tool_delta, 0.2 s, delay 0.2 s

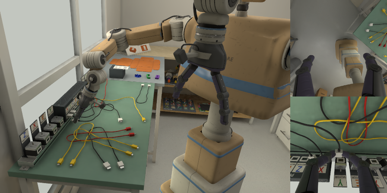R -287 516 843, -44 90 3, -8 0 -100, 13, tips 0 -15 145, 0 15 146. L 136 220 448, 0 100 0, -58 0 81, 126, tips 0 75 146, 0 -74 147. Base. Camera 583, 2 42 91, 100 -5 0

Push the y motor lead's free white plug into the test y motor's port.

R498511515499499500487t500532480i500455468 L499500500500500500500 B500500500
